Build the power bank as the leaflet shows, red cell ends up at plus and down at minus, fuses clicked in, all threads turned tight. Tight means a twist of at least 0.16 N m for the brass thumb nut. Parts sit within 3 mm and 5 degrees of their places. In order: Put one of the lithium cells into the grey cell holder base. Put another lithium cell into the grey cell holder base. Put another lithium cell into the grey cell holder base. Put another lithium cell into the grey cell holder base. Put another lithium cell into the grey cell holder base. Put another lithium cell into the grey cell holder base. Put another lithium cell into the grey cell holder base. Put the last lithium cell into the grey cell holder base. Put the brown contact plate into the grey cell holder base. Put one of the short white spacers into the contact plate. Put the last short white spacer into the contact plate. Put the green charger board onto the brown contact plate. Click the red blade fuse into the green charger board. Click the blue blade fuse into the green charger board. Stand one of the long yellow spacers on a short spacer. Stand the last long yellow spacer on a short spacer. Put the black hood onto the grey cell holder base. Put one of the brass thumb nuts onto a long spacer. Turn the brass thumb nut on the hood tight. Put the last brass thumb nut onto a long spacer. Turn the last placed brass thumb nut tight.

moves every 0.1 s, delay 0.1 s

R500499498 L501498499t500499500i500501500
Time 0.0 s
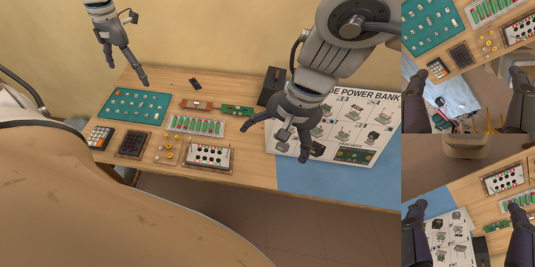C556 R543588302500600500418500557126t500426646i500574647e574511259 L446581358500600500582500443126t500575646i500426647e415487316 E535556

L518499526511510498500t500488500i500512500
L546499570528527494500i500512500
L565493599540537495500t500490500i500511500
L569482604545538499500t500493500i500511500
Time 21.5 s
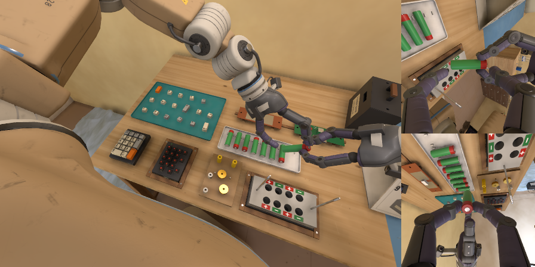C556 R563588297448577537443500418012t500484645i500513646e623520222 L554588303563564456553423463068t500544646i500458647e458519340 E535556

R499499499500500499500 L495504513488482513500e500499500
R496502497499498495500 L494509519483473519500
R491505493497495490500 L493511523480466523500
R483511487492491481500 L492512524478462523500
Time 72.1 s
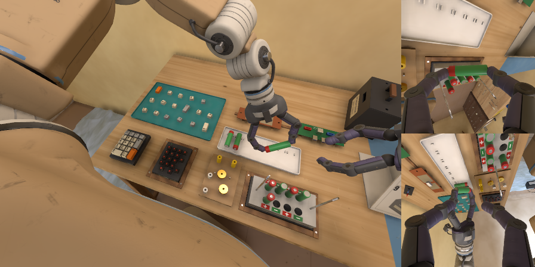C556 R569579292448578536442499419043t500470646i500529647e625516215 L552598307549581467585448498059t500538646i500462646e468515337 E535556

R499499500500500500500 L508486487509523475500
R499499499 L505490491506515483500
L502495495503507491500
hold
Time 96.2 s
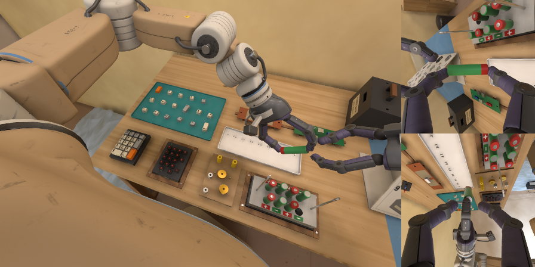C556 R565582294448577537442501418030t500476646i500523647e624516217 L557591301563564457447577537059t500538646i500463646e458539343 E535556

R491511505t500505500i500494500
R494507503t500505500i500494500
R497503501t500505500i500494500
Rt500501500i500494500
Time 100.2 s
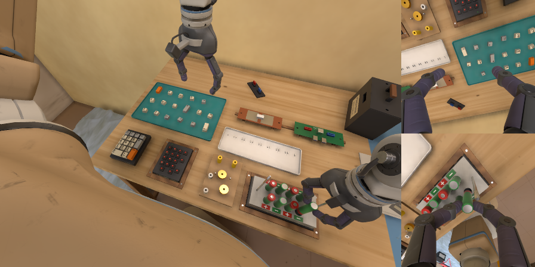C556 R566606269500600500543500410012t500485645i500513646e600503242 L499576341500600500418500557076t500547646i500454646e446494330 E535556

R499502499t500511496i500483493
R499506499499500499500t500510497i500485494
R500509499t500509497i500487495
R500511499500500499500i500488495
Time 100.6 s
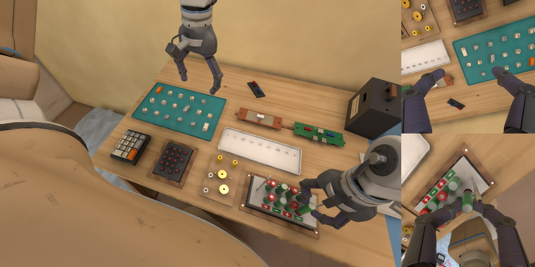C556 R566608269501600499543499410013t500484646i500513647e599504243 L499576341500600500418500557076t500547646i500454646e446494330 E535556

R500512499t500508497
R500510498i500489495
R500507498i500489496
R500504498t500507497
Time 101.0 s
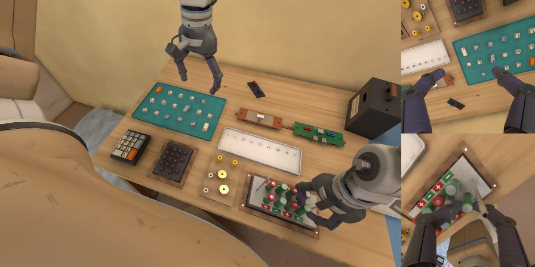C556 R566613269502600499543498410013t500484646i500514647e599508246 L499576341500600500418500557076t500547646i500454646e446494330 E535556

Ri500490496
R500499499
hold
hold
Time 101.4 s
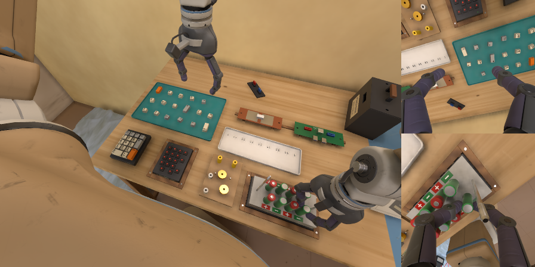C556 R566614269502600499543499410013t500484646i500514647e599509246 L499576341500600500418500557076t500547646i500454646e446494330 E535556

R500498499t500503499i500495498
R500497499t500499500i500499500
R500492499t500498500i500502500
R500486498t500496500i500504500
R499474495t500496500i500504500
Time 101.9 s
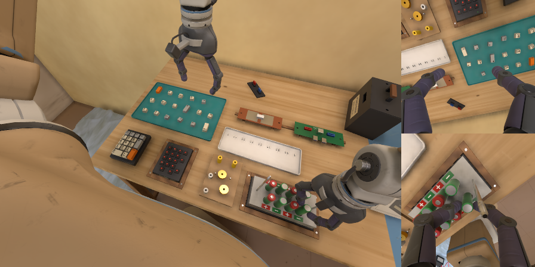C556 R566612269502600499543499410017t500482646i500516647e599508245 L499576341500600500418500557076t500547646i500454646e446494330 E535556

R499464492t500498500i500505500e501473482
R497460483500500501500e503470476
R496465476e506475474
R496476477500500501500e506483479
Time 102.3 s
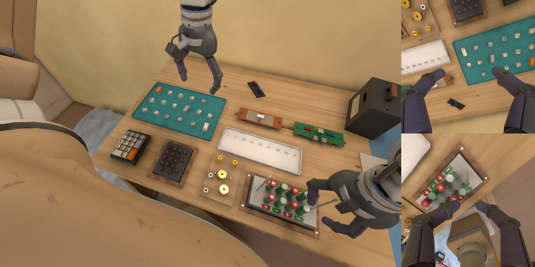C556 R565598265501600500543500410025t500479646i500520647e600498238 L499576341500600500418500557076t500547646i500454646e446494330 E535556

R497488484
R499495491
hold
hold
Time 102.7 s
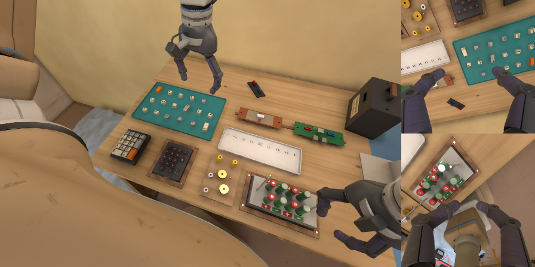C556 R564593259501600500543500410025t500479646i500521647e601492232 L499576341500600500418500557076t500547646i500454646e446493330 E535556

hold
B501496500
B503485500
B507470500
B510457500
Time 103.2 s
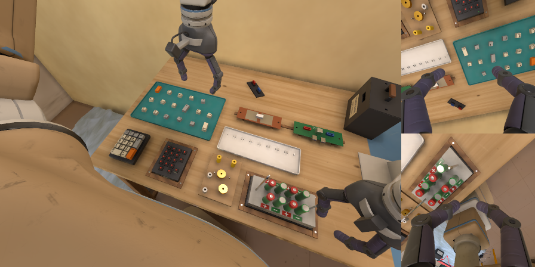C556 R565593259501600500543499410025t500479646i500521647e603493231 L499576341501600500418501557076t500547646i500454646e448493330 E535556

B513447500
B513446500
B512448499
R496498500500500500500 B510455499
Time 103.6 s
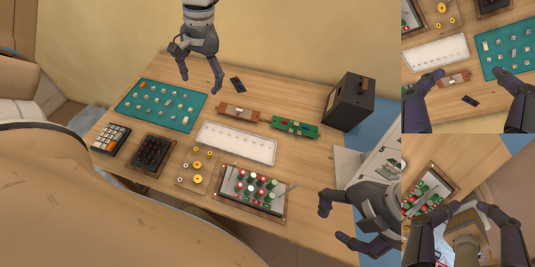C555 R565593259500600500543500410025t500479646i500521647e601493232 L499576341500600500418500557076t500547646i500454646e446493330 E535556

B508467500
B504484500
hold
R495498501
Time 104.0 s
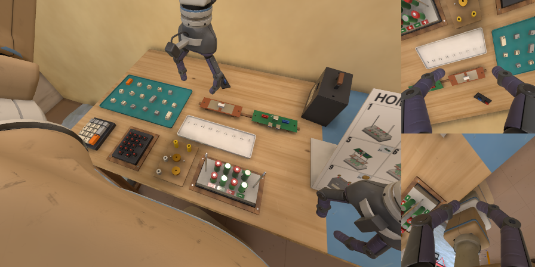C555 R563593259500600500543500410025t500479646i500521647e599493233 L498576341500600500418500557076t500547646i500454646e444494331 E535556

hold
hold
R510488496 L505503502500506500500t500497500i500503500
R519476493 L508510508500513500500t500488500i500512500
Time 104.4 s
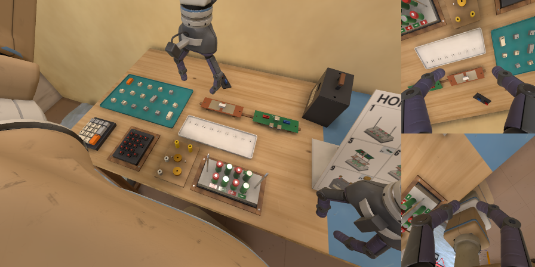C556 R564593259500600500543500410025t500479646i500521647e602493232 L499576341500600500418500557076t500547646i500454646e447493330 E535556

R534466488 L516521516500526500500t500488500i500512500
R547464483 L523531524501537500500t500489500i500512500
R555471481 L528537530501545500500t500488500i500512500
R555481481e517502455 L530542534501550500500t500497500i500504500e543536508
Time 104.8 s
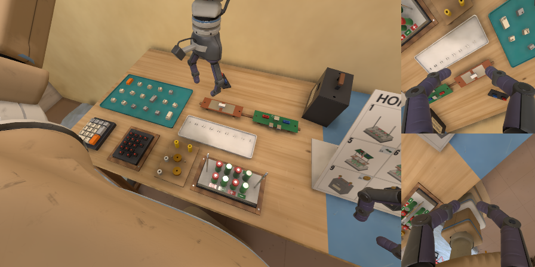C556 R577581255500600500543500410025t500479646i500521647e609488215 L505584348500600499441500581052t500535646i500466646e455498332 E535556

R541490486 L530544534501550499500t500492498i500512497e544545507
R526494491 L528546532501548499500t500497499i500503499e545549502
R511496495 L521545525501538499500t500492498i500510498e539549498
L515544518501528499500t500500501i500499502e533548495
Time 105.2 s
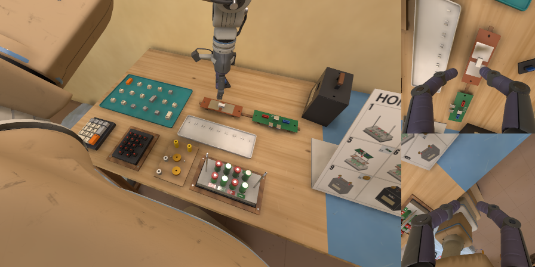C556 R594576250499600500543501410025t500479646i500521647e614490200 L517603362499600499508501600033t500526645i500476645e472514334 E535556

R499499499500500499500 L507533509502515499500t500496500i500506500e519536497
L502520503502506499500t500502501i500496501e509522499
R499499499 L499509500t500502501e503510500
hold
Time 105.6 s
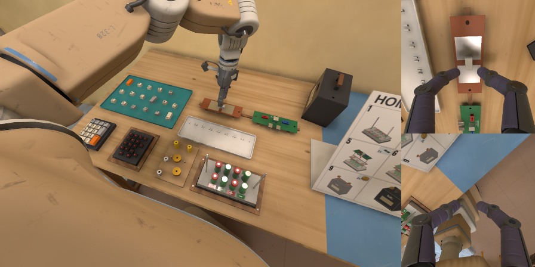C556 R596577249500600500543500410025t500479646i500521647e615490200 L522618367500600500534500594027t500523645i500479646e481530333 E535556

hold
hold
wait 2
R498499500 L498498499
L497498499
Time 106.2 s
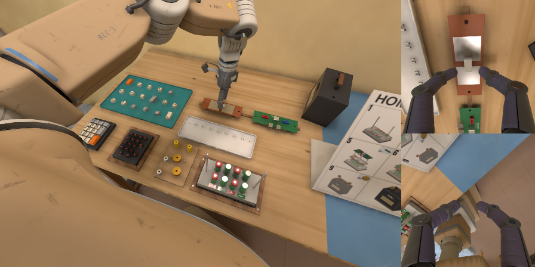C556 R596576249500600500543500410025t500479646i500521647e614490199 L522619368500600500534500594033t500525646i500475646e481530334 E535556

hold
hold
hold
L498503499t500495500i500504501
L497508499
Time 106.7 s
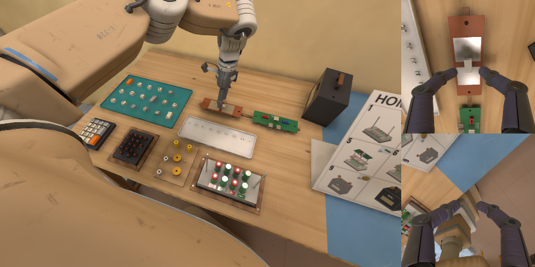C556 R595576249500600500543500410025t500479646i500521647e614490200 L521618368500600500534500594033t500525646i500475646e481530334 E535556

L498510499t500494500i500504500
L498510499t500494500i500506500
L499506498t500495500i500506500
L498501499500500500500t500494500i500505500
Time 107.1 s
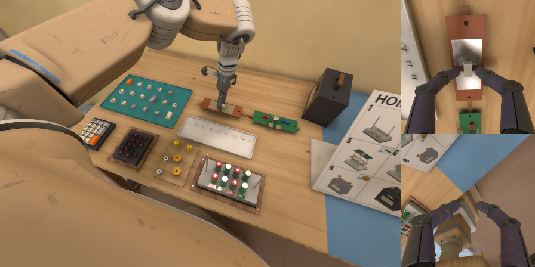C556 R595576249500600500543500410025t500479646i500521647e614490200 L521623368500600500534500594022t500518646i500480647e481532334 E535556

Lt500495500i500506500
Lt500494500i500506500
L499499498t500499499i500502499
Lt500493497i500510496
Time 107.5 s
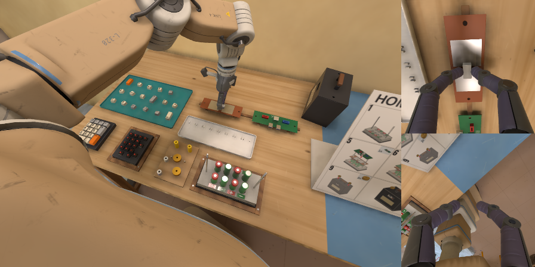C556 R595576249500600500543500410025t500479646i500521647e614490200 L521623368500600500534500594011t500513647i500485648e481533334 E535556

Lt500487494i500519491
Lt500483492i500524488
L498497498
L498489496
L498478492
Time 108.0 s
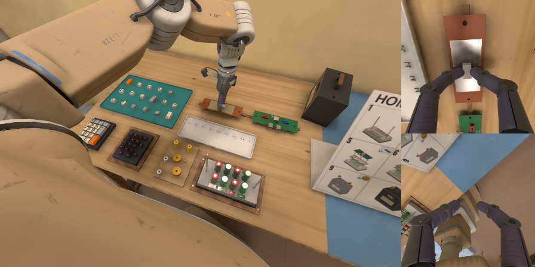C556 R595576249500600500543500410025t500479646i500521647e614490200 L521623368500600500534500594008t500511646i500486646e482533333 E535556

L499463479
L499452464
L499445449e481458499
L499443436e486450490
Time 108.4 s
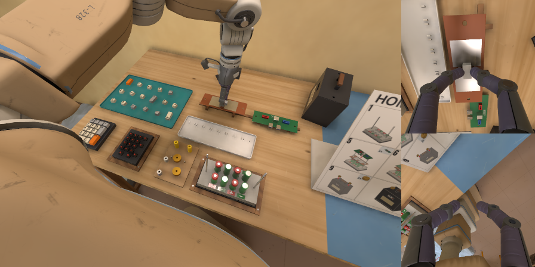C556 R595576249500600500543500410025t500479646i500521647e614490199 L522607357500600501534499594008t500511646i500486646e475522335 E535556

L499448429e491451483
L499454428e496456479
L499468429e503468480
L499483428e509480483
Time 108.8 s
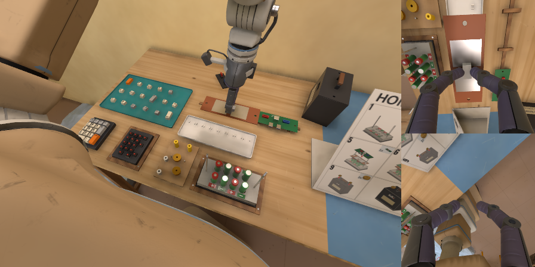C555 R595576249500600500543500410025t500479646i500521647e614490200 L522586329501600502534498594008t500511646i500486646e469502330 E535556

L499494429
L499498433498499501500
L499501441
L499503454
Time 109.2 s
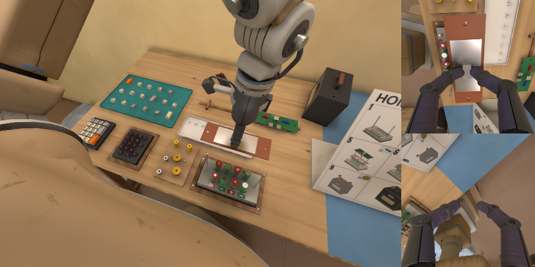C555 R596576250500600500543500410025t500479646i500521647e614490200 L522584301500600501533499594008t500511646i500486646e474496324 E535556

L499507473
L498510488
L498507496
L499502499
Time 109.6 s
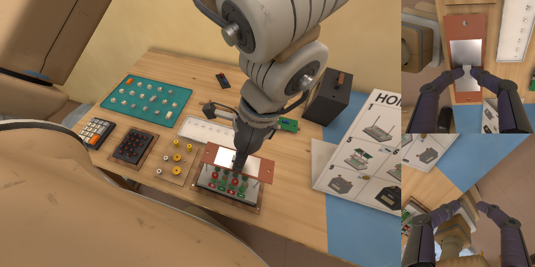C555 R596576250500600500543500410025t500479646i500521647e614489200 L522587292499600500533500594008t500511646i500486646e481497321 E535556

hold
hold
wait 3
L499499501
hold
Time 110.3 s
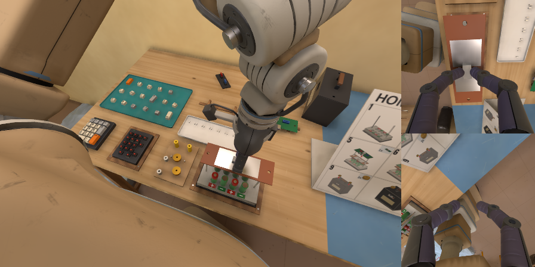C555 R596576250500600500543500410025t500479646i500521647e614490200 L522588292499600500533500594008t500511646i500486646e481498321 E535556

hold
hold
L498501500502501499500
L497503501503501498500
L497502501
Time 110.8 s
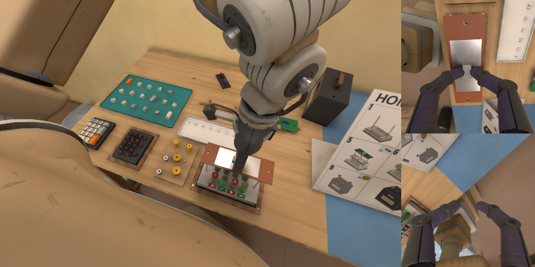C555 R596576250500600500543500410025t500479646i500521647e614489200 L522588292500600501533499594008t500511646i500486646e481498321 E535556

hold
hold
L499499500
hold
L498501500
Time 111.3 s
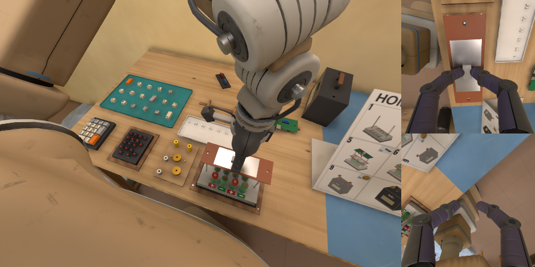C555 R596576250500600500543500410025t500479646i500521647e614490200 L522589292501600503534497594008t500511646i500486646e481498321 E535556

L498503500
L499504500
L499504499
hold
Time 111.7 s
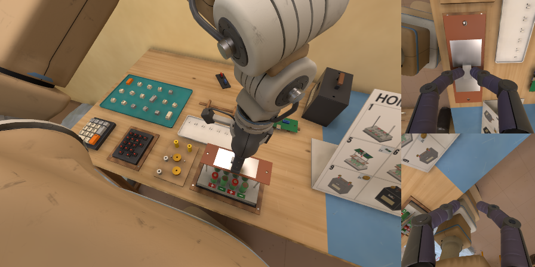C555 R596576250500600500543500410025t500479646i500521647e614490200 L522591293501600503534497594008t500511646i500486646e482499321 E535556

hold
hold
L498503500
L498508500
L498517500
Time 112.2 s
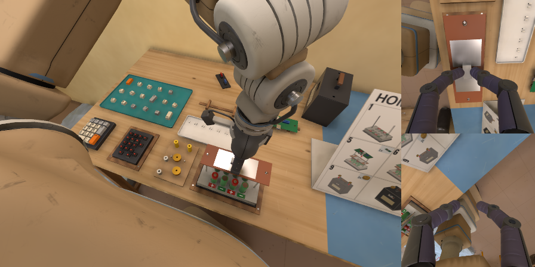C555 R596576250500600500543500410025t500479646i500521647e614490200 L522592292501600503534497594008t500511646i500486646e482500321 E535556

L499523499
L499526500
L498526500e509516502
L498519500
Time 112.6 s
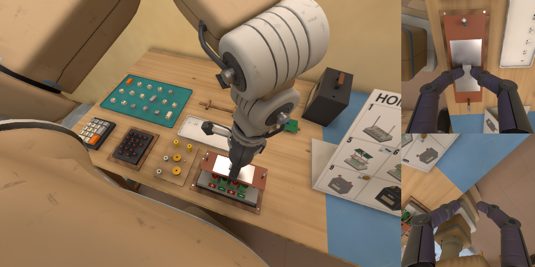C555 R596576250500600500543500410025t500479646i500521647e614490200 L522601292501600502534497594008t500511646i500486646e486506323 E535556

L498512499
L498505500
hold
L499499500
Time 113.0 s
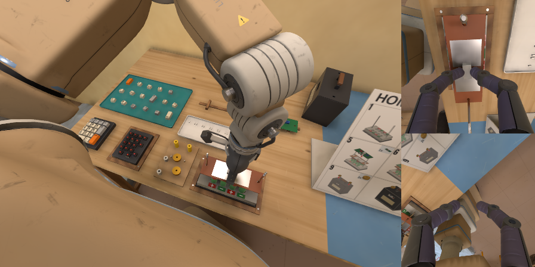C555 R596576250500600500543500410025t500479646i500521647e614489200 L522608292501600503534497594008t500511646i500486646e488510323 E535556

hold
Lt500488495i500518492
L499498499t500496499i500506498
L499497499t500501500i500499500
L499493500t500503500i500497500
L498487500t500505500i500495500
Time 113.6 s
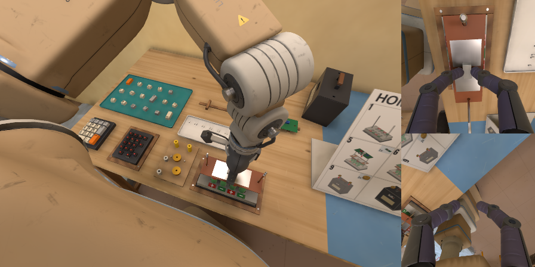C555 R596576250500600500543500410025t500479646i500521647e614490200 L522607292501600503534497594010t500512646i500485647e488510323 E535556

L498477500499500500500t500514499i500488499
L498468500t500511500i500492500
L498469500498500501500
L499476500
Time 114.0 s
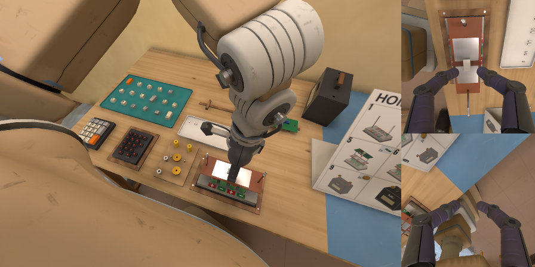C555 R596576250500600500543500410025t500479646i500521647e614489200 L522599293501600502534498594031t500524646i500476646e484504323 E535556

L499487500499500501500
hold
hold
hold
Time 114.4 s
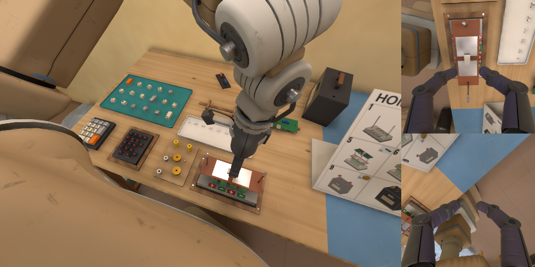C555 R596576250500600500543500410025t500479646i500521647e614490200 L522592293500600500534500594033t500526646i500475646e482500322 E535556

B497498500
B486493500
B472487500
B459482500
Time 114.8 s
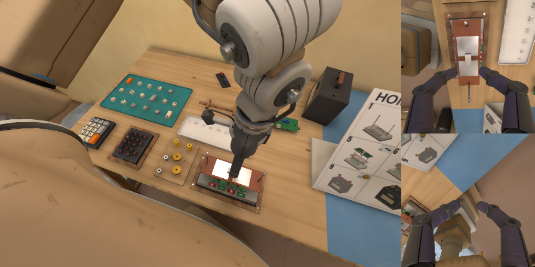C556 R595576249500600500543500410025t500479646i500521647e614489198 L522593292500600500534500594033t500526646i500475646e482500321 E535556

B452478501
B448476501
B451477500
B458481500
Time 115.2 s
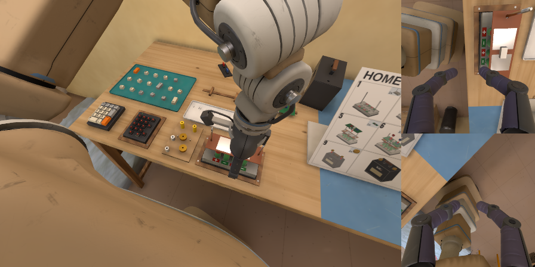C555 R595575249500600501543500410025t500479646i500521647e614489200 L522592292500600500534500594033t500526646i500475646e482500323 E535556

R499499503 B471486500
B485493500
hold
hold
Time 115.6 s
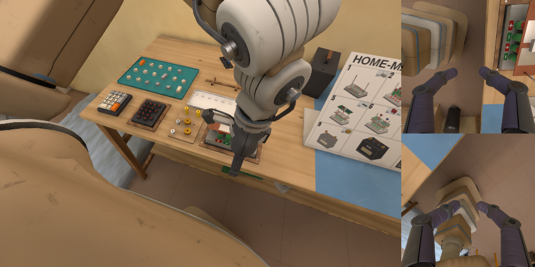C555 R596576251500600501543500410025t500479646i500521647e614490203 L522592294500600500534500594033t500526646i500475646e482501324 E535556

hold
hold
hold
hold
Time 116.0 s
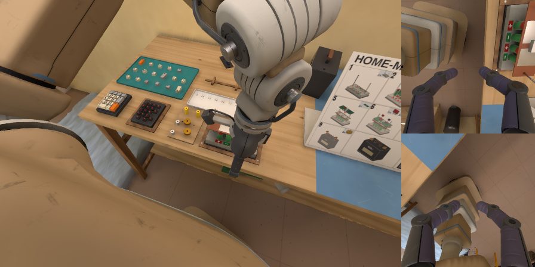C556 R595576250500600500543500410025t500479646i500521647e614489200 L522593293500600500534500594033t500526646i500475646e482501322 E535556

hold
L496501507500498500500
L493503514500495500500
L487506527500491500500
